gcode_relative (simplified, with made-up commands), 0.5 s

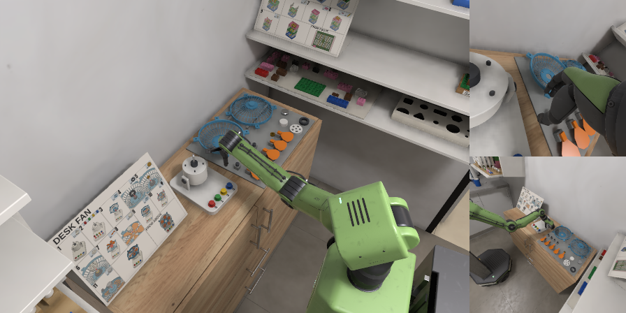R 602 -523 888, -1 -1 -100, 52 -85 1, 49, tips 15 15 124, 24 79 125, 6 78 125, -10 40 65. Base. Camera 153 406 2041, 27 -61 -74, -91 -41 1

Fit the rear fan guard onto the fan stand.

G91 G1 X4.6 Y-47.3 Z2.5 A1.0 B-0.2 C-3.5 S35.6
M100 (thumb) 0.1 7.2 -0.4
M100 (index) 0.0 -4.3 -0.5
M100 (middle) 0.0 -3.2 -0.5
M100 (ring) 0.0 0.5 -1.1
